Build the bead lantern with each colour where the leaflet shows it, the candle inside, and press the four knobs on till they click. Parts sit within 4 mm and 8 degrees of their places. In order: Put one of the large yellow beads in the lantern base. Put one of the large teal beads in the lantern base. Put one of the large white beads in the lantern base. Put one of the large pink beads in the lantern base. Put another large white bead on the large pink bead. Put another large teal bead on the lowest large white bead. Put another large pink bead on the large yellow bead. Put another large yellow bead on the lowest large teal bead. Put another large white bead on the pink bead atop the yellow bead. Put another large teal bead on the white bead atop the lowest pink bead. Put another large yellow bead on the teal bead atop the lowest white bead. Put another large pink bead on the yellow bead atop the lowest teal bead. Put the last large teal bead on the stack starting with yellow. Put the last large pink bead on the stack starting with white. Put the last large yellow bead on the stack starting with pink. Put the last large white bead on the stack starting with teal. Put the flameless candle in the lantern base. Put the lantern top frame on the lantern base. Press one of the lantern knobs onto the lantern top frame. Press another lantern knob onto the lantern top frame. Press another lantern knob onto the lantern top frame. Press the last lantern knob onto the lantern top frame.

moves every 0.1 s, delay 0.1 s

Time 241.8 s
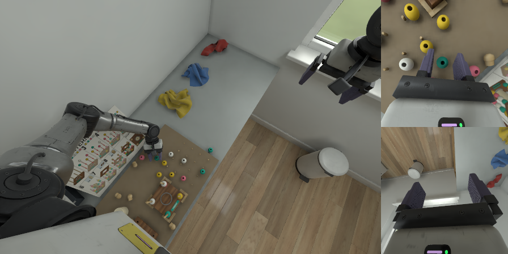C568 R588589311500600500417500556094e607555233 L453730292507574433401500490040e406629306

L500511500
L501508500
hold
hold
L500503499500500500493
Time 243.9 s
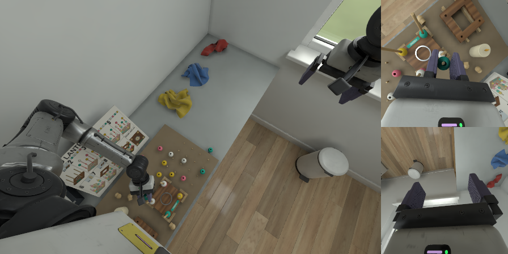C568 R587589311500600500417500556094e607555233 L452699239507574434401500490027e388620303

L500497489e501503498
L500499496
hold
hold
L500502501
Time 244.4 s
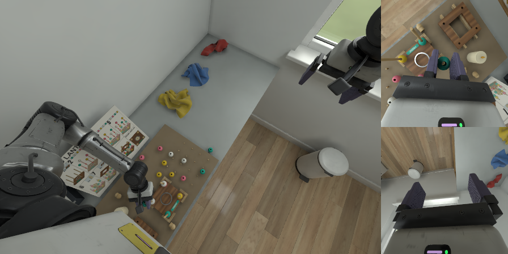C568 R588589311500600500417500556094e607555233 L452697234507574433401500490027e389621302

L500504501
L500506501
L500509500
L500516500
L500523500
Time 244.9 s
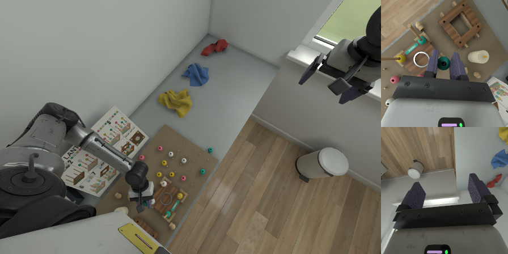C568 R587589311500600500417500556094e607555233 L452701235507574433401500490027e389622301

L500527500
L500530500
L500531500
L500529501
L500524501
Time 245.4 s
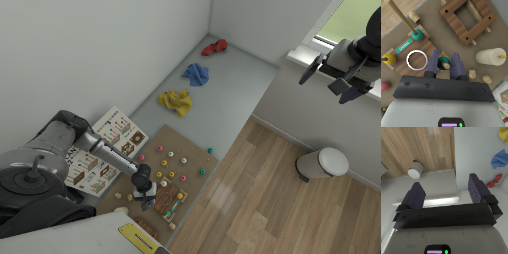C568 R588589311500600500417500556094e607555233 L452718235507574433400500490027e395631297

L500518500501500500513
L500511500
L500506500
hold
hold
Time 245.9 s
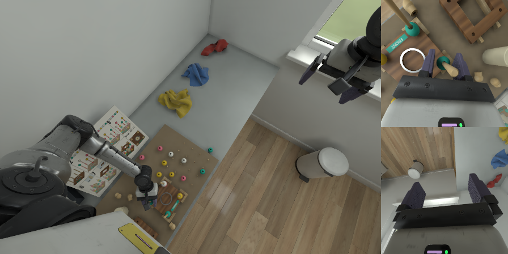C568 R587589311500600500417500556094e607555233 L452724235507575434400500490040e397633296

hold
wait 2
L499491503500501500503e499494507
L498480505500502500500
L496464510500504500500
L494453512499506500500
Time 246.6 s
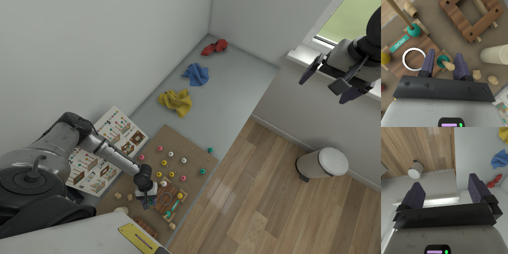C568 R588589311500600500417500556094e607555233 L451719236506575434400500491040e396631298

L492456520500508500500
L489468526500511500500
L485490535499516500500
L482512545499520500500
L480525551500522500500e515497512
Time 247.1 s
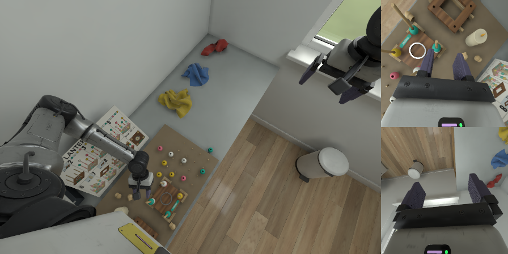C568 R587589311500600500417500556094e607555233 L446702248493575434401500510043e390617306

L479529552500522500500e519501511
L479530553500522501500
L479531553500523501500
L480530552500523500500
L481528549501521500500
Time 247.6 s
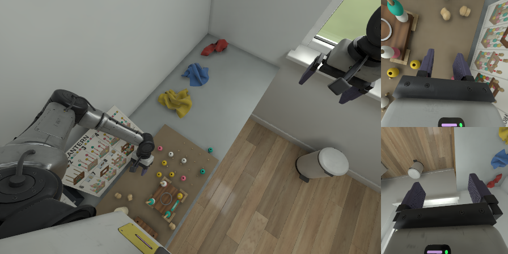C568 R587589311500600500417500556094e607555233 L434717276467574442413500550043e400618311

L485521537501515500500
L491513524501510500500
L496507512
L499503504501502500500
hold
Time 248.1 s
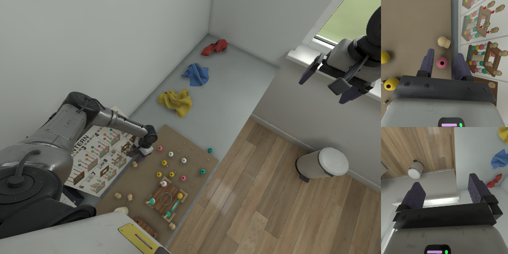C568 R588589311500600500417500556094e607555233 L428726294454574452428500569043e407622312

hold
L501508499500500500497
L501516498
L501518497
L500516499
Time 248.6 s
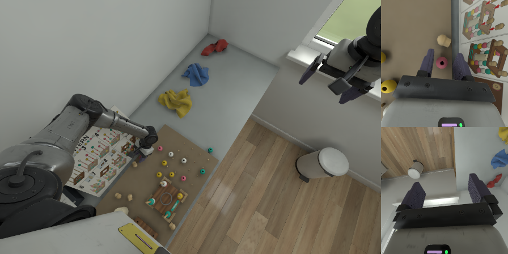C568 R588589311500600500417500556094e607555233 L428730293453574452428500570043e409625310

L500512501500500500482
L500508500
hold
hold
hold
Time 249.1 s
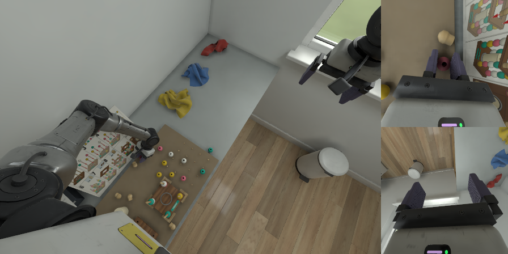C568 R587589311500600500417500556094e607555233 L428735293453574452428500570028e412629308

L500493499500500500492e498493505
L501483498
L506470495
L513461489
L523460479
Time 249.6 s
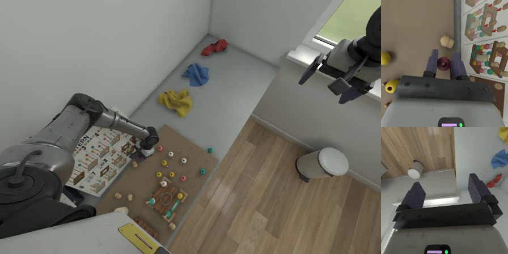C568 R587589311500600500417500556094e607555233 L431724291453575452429500570028e407621312

L531463471
L537466467e510494508
L539467466
L539467465
L538468464
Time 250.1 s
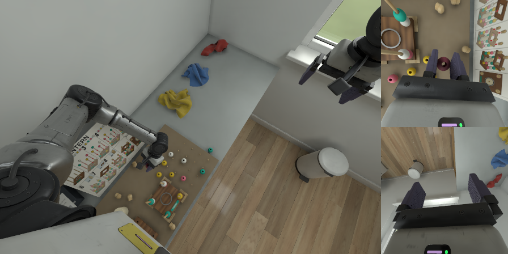C568 R588589311500600500417500556094e607555233 L448706275453575452429500570028e410618316

L540472464
L541478464
L543487462e541516496
L543495460
L542501462
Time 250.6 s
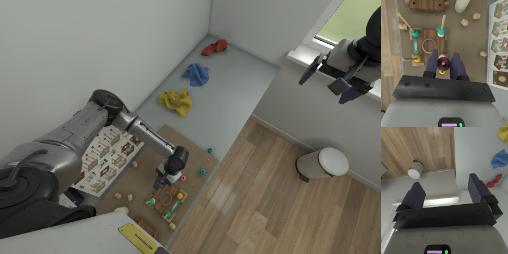C568 R587589311500600500417500556094e607555233 L470695255453574452429500570028e426624315

L537505466
L527507476
L517507485
L507505493
hold
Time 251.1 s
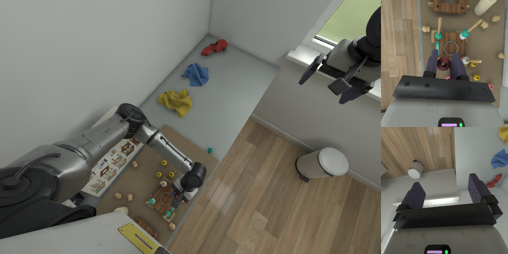C568 R588589311500600500417500556094e607555233 L486698241453574452428500570028e445634307

hold
hold
L500501501
L499503501
L499506500
L500510500
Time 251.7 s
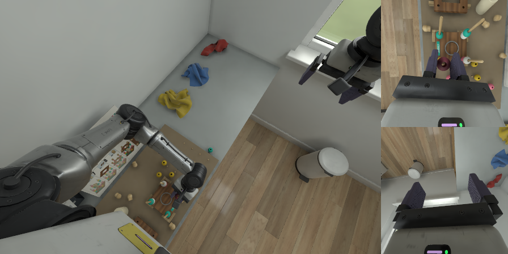C568 R587589311500600500417500556094e607555233 L485699242453574452428500570028e444634307

L500516500
L500522500
L500527500
L500530500e506508490
L500531500
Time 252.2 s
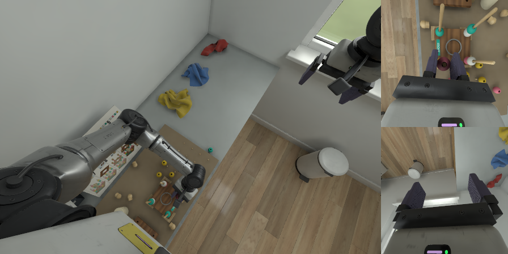C568 R588589311500600500417500556094e607555233 L485710242453574452428500570028e446638302

L500530500
L500524500
L500518500501500500512
L501511501
L500506500
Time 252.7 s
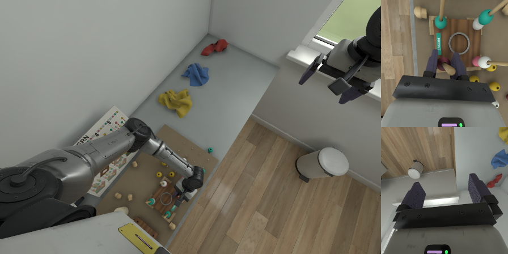C568 R587589311500600500417500556094e607555233 L485723242453574452428500570028e449642296

hold
hold
hold
hold
hold
L500492501500500500503
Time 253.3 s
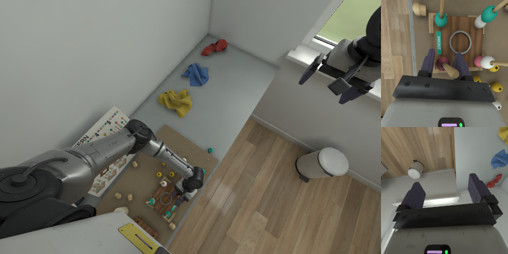C568 R587589311500600500417500556094e607555233 L485724242453574452428500570040e449643296

L499482502
L498469504500501500500
L498457505500502500500
L497449507500503500500e494478525
L496449509500503500500e495477525
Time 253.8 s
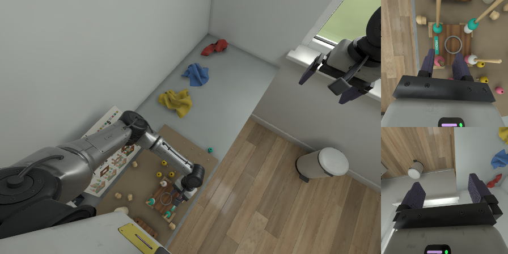C568 R587589311500600500417500556094e607555233 L484705244452575454430500572043e445635306

L494464514499505500500
L491484519499507501500
L488510524500509501500
L486531528500510500500
L486543530500510500500
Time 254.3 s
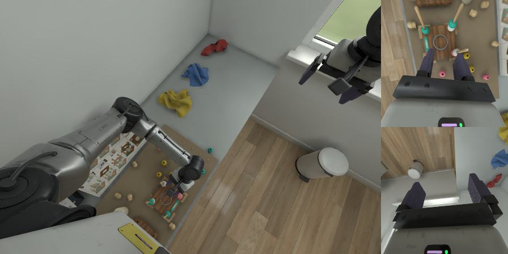C568 R588589311500600500417500556094e607555233 L480700253447575460439500579043e442629311

L487546530500510500500
L488545527500510500500
L489541524500509500500
L491530518501507500500e508506493
L495519512501504500500
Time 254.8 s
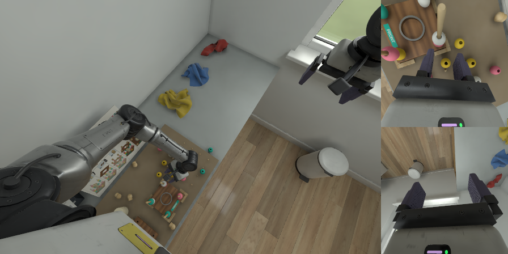C568 R587589311500600500417500556094e607555233 L472725269440574470455500589043e445635306

L499509507
hold
L500500500
hold
L500501500
L500507499
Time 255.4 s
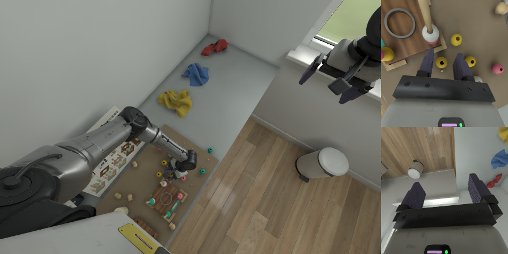C568 R587589311500600500417500556094e607555233 L472727271440574471456500590043e446635305

L500514498
L500517498
L500516500500501499479
L500512501
L500508500500500500500
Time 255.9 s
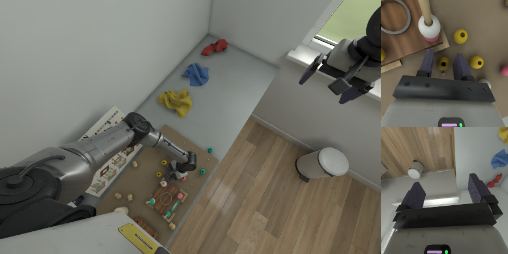C568 R588589311500600500417500556094e607555233 L472735270440575471457500590043e448639300

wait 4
L500500500500500500493
L500500500500500500504
hold
hold
L500492499
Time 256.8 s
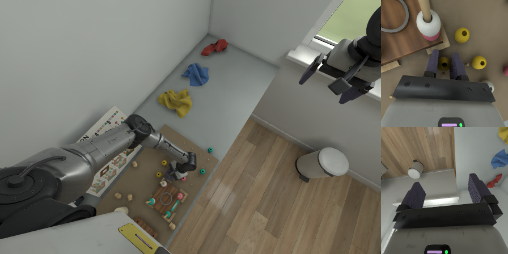C568 R587589311500600500417500556094e607555233 L472736270440574471457500590027e448640300

L500482499
L500469498
L499457494500501500500e489480522
L499450490e490477523
L499447486499501501500e491480520
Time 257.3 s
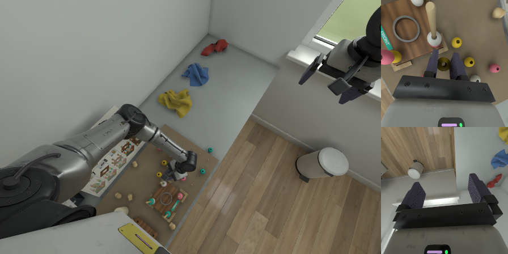C568 R588589311500600500417500556094e607555233 L472717267440575472458500591027e443631310

L499450479499502501500e495486514
L498457472500503501500e500492507
L497470462500504501500e508502498
L498481452499505501500
L498490445499505501500
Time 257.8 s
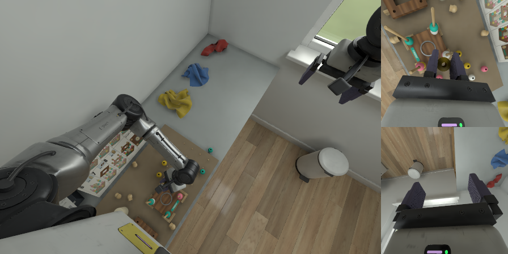C568 R587589311500600500417500556094e607555233 L471698253438575475462500593027e443628313

L497496444500506500500
L497500447500506500500
L498502453500505500500
L498504467
L499505480499501500500
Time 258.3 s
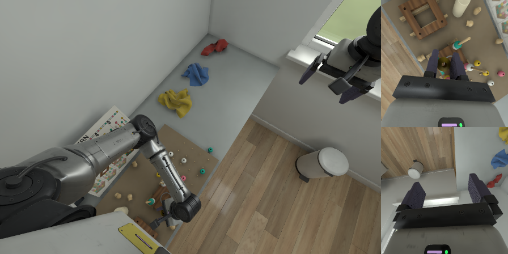C568 R588589311500600500417500556094e607555233 L470697225436574482472500596027e454639299

L499503491499501500500
L500501497
hold
hold
L500502500
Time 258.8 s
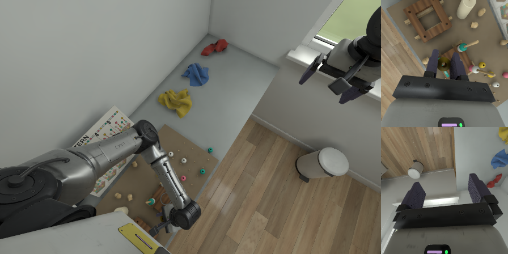C568 R587589311500600500417500556094e607555233 L470698222436574482473500596027e455642295

L500504500
L500506500
L500510500
L500516500
L500522500e502503493
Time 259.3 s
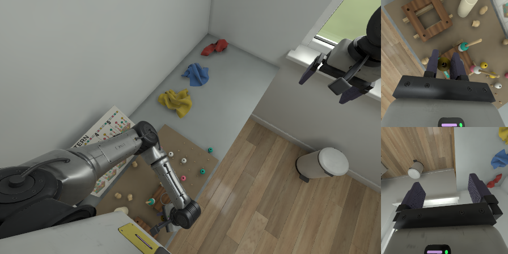C568 R588589311500600500417500556094e607555233 L470702222436574482473500596027e455642294

L500527500e503505491
L501530500
L500531500
L500529500
L500524500
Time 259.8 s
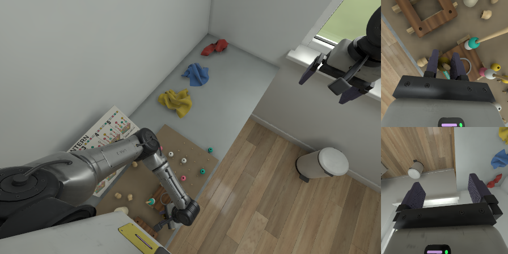C568 R588589311500600500417500556094e607555233 L470719222435574482473500596027e456647288

L500518500501500499513
L500511501
L500506500500500500500
hold
hold
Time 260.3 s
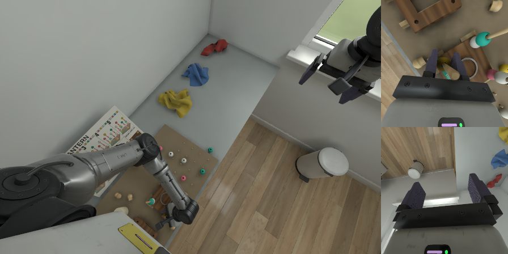C568 R587589311500600500417500556094e607555233 L470725222435574482473500596034e456648285

hold
hold
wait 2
L501492501500500500503
L501481502
L501466504e500489519
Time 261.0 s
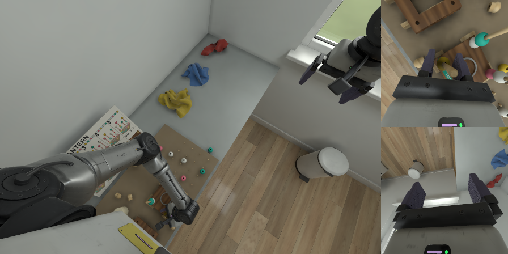C568 R588589311500600500417500556094e607555233 L470721222436574482473500596040e455647287

L501454506e500485524
L502448508500499499500e499483525
L503450511
L505463522501499499500
L509479533501498499500
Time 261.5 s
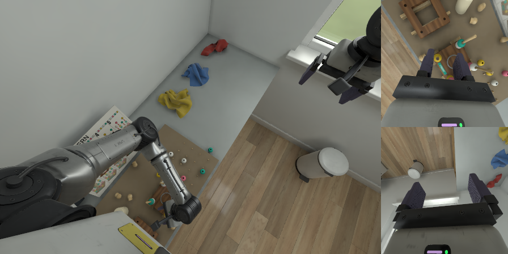C568 R588589311500600500417500556094e607555233 L472696228438576482472500596043e454638300

L512496545501496498500
L515509552501496497500
L515518553501496496500
L515525551501496496500
L513530549501497497500e496492508
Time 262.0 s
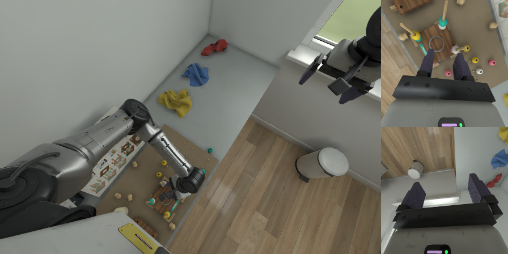C568 R587589311500600500417500556094e607555233 L479702255444580478465500593043e447629311

L513533547502497497500e500495504
L514534547502497496500e502500500
L513535546502497496500e504503497
L512534544502497497500e507505494
L512530540502497497500e510506492
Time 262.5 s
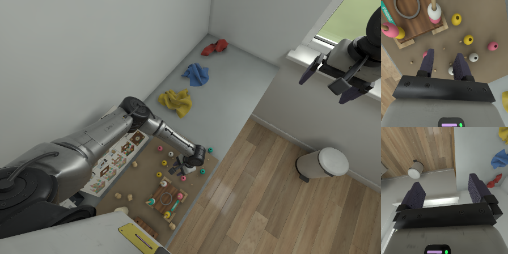C568 R587589311500600500417500556094e607555233 L485718278449583478460500591043e448629311

L509522530501498497500
L506515519501499498500
L503508508
hold
hold
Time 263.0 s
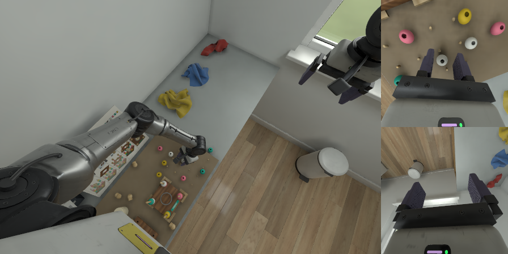C568 R588589311500600500417500556094e607555233 L489727290452585477457500590043e453631308

hold
L500508500
L500515499
L500518498
L500516499500500500479
L500512500
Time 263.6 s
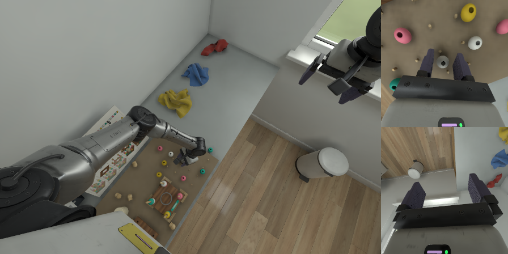C568 R588589311500600500417500556094e607555233 L489734290452585477457500590043e455635303

L501507500
L500503500
hold
hold
hold
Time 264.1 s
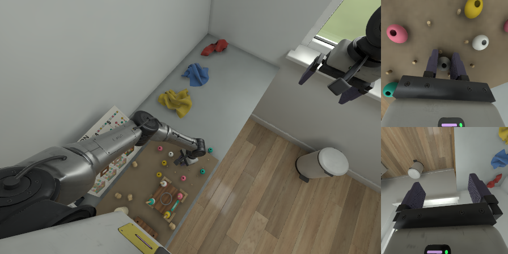C568 R587589311500600500417500556094e607555233 L489736290452585477457500590027e456636302

L500500500500500500493
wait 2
L500492500500500500504
L500483498
L499472493e489485519
L499464483e487483521
L497462471e487486517
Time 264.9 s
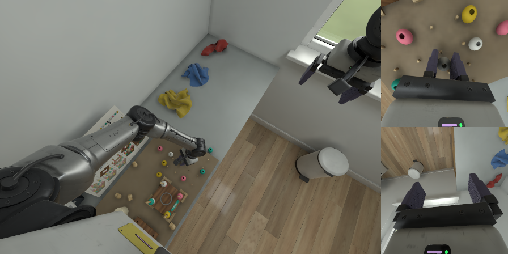C568 R588589311500600500417500556094e607555233 L489727287453585478457499590027e451631309

L496464460e489491510
L496466454e493495505
L496467453e497497502
L495467452e501500500
L496469452e504503497
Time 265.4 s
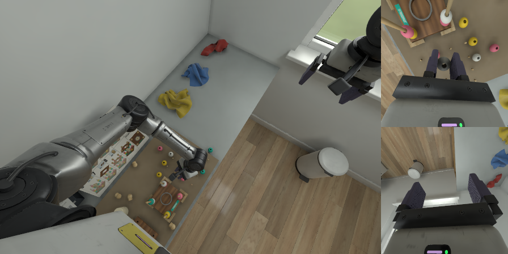C568 R587589311500600500417500556094e607555233 L487708265453585478457500590027e448628312

L496475454e507507493
L496483458e508509490
L497493468e507509490
L499499480
L499501490
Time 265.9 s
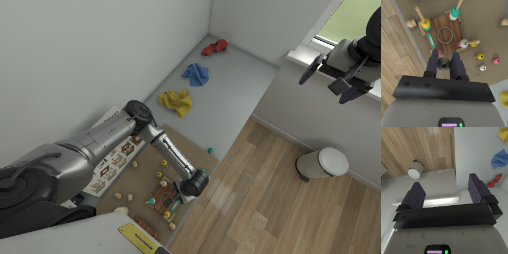C568 R588589311500600500417500556094e607555233 L485698244452585478457500590027e452632308

L500501497
hold
hold
L500502500
L500504500
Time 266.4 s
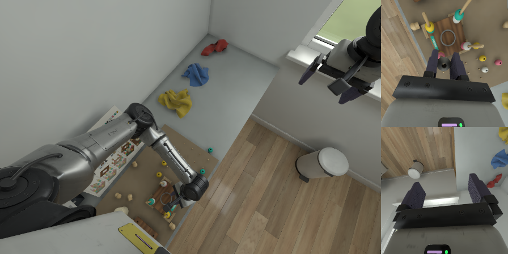C568 R587589311500600500417500556094e607555233 L485699243452585477457500590027e452632307

L500507500
L500510500
L500516500
L500522500
L500528500
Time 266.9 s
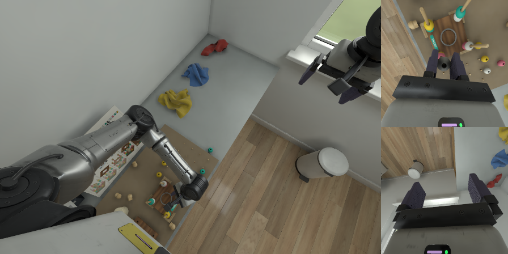C568 R588589311500600500417500556094e607555233 L485705243452585477457500590027e452635304

L500530500
L501525500
L501518500500499499512
L500511500
L500506500500500500500
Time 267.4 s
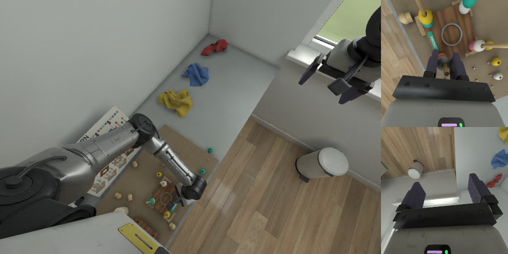C568 R588589311500600500417500556094e607555233 L485718243452585477456500590027e452639299

hold
hold
hold
hold
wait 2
L502493502500498500503
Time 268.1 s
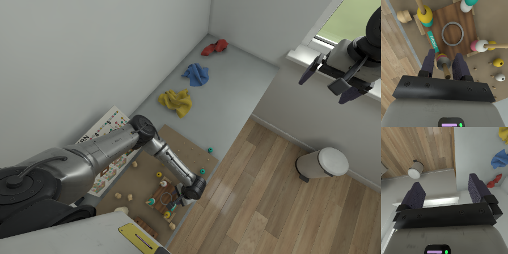C568 R587589311500600500417500556094e607555233 L485719243452585477457500590039e452639299

L505486505500495500500e499493509
L512485512500489500500e497491512
L520488518500482500500e494492511
L528500525500474500500e492496506
L535512532500468500500e494501500
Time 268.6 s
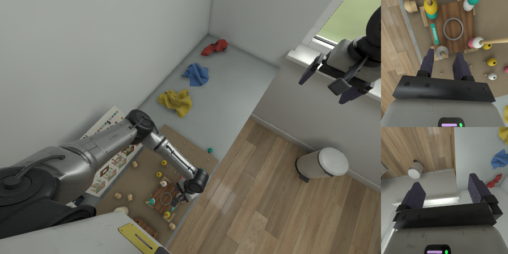C568 R587589311500600500417500556094e607555233 L490713247457585469442500582042e451636303

L538520535500465500500e497505496
L538523535500465500500e501507492
L537523534500466499500e505507490
L534521532500469499500
L526516524500477500500
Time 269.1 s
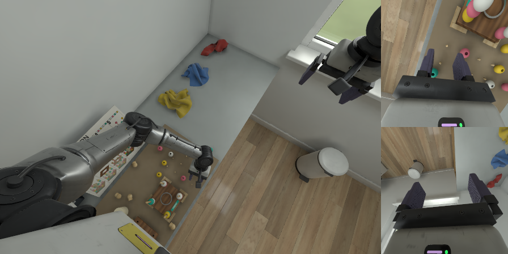C568 R588589311500600500417500556094e607555233 L510722266483585450405500532042e451638301

L516510514501485500500
L508505506
hold
L500500500500500499500
hold
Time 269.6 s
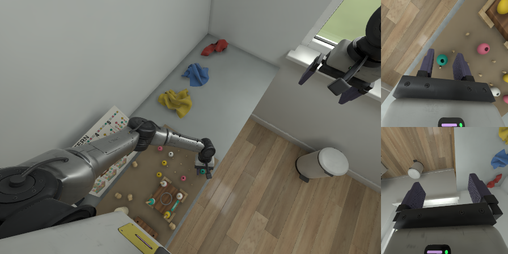C568 R588589311500600500417500556094e607555233 L518727273496585447400500508042e454640298

L500502500
L501508499
L501515499
L500518499
L500516499500500500479
